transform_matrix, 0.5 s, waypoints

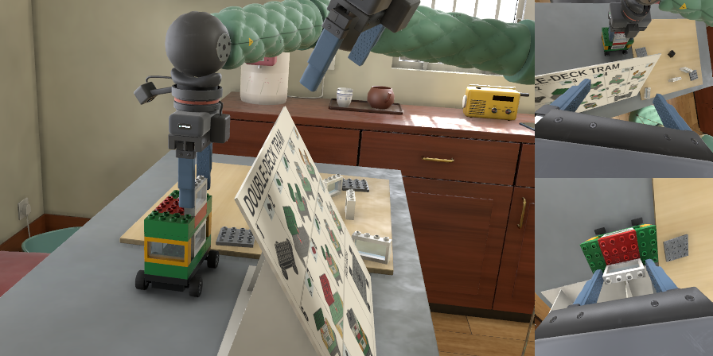R 944 161 144, 0 0 -100, -33 -94 0, 74. L 789 306 349, 26 -43 -87, -67 -73 16, 110. Base. Camera 997 1031 440, -17 -94 -30, -99 16 5
right matrix: 0.943 -0.334 -0.001 0.944 -0.334 -0.943 -0.002 0.161 -0.001 0.002 -1.000 0.144; gripper: 0.074
left matrix: 0.700 -0.666 0.257 0.789 -0.536 -0.729 -0.426 0.306 0.471 0.160 -0.868 0.349; gripper: 0.110
base: 0.000 0.000 0.000

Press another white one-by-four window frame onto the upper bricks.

right matrix: 0.943 -0.334 -0.001 0.924 -0.334 -0.943 -0.002 0.126 -0.001 0.003 -1.000 0.198; gripper: 0.077
left matrix: 0.700 -0.666 0.257 0.789 -0.537 -0.729 -0.425 0.306 0.471 0.160 -0.868 0.348
